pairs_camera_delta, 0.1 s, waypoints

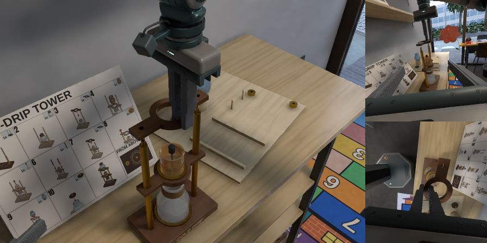R 0 -6 692, 0 75 66, -68 -49 55, 15. L -159 187 539, 46 -51 73, 89 31 -34, 128. Camera 1611, 1 -75 -67

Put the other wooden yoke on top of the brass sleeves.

R: position x=+0 y=+8 z=+6 grip=-14 | L: position x=+0 y=+0 z=+1 rotation rx=-0.7 ry=-0.2 rz=+0.4
